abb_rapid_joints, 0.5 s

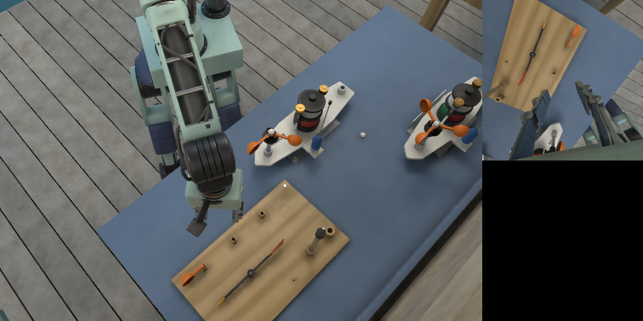R joints 15 33 14 81 -7 70 23, 569 -44 200, -5 3 -100, -39 -92 0, 56. Torso joints 379. Base. Camera 867 -96 1004, -45 15 -88, 31 95 0
MoveAbsJ [14.8,33.0,14.1,81.4,-6.6,69.5,22.8], vmax, fine, tool0;
g_MoveTo 55.9;
Set_torso [378.6];
Set_base [0.0,0.0,0.0];

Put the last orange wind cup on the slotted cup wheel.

MoveAbsJ [15.7,47.4,7.1,67.1,-2.4,69.0,44.4], vmax, fine, tool0;
Set_base [0.0,0.1,0.0];
